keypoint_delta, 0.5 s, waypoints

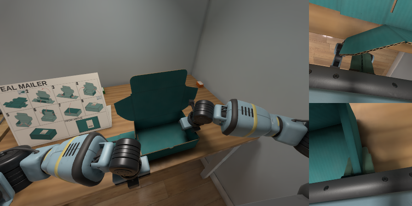R 166 504 359, -9 94 32, 96 -1 28, 9. L -74 498 126, -1 100 3, 96 0 28, 0. Base. Head -8 42. Camera 1327, 0 67 74, 100 0 0

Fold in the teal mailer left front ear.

R501517494504500503496500500 L455499551505499503495499500 B500500500 E499500
